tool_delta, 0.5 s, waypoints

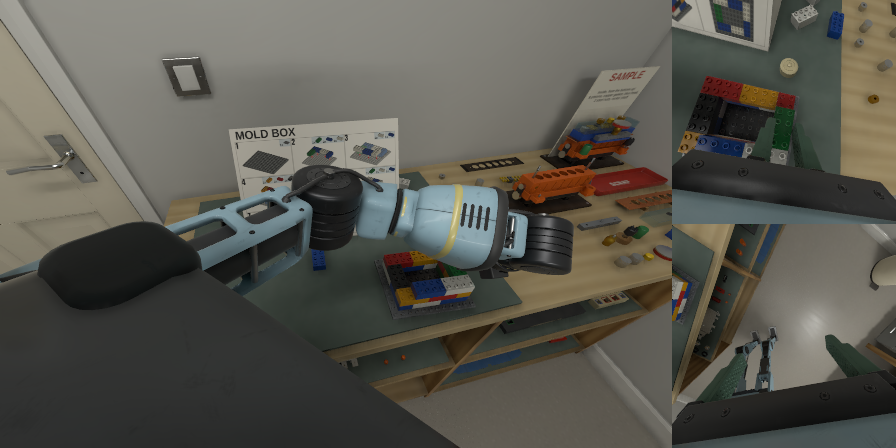R 445 234 -2, 0 100 0, 84 0 -54, 110. L 270 461 358, -9 83 55, 99 0 15, 25. Base. Head 33 45. Camera 566, 0 71 71, 100 0 0

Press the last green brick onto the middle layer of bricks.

R500500500 L500500507500456500484 B500500500
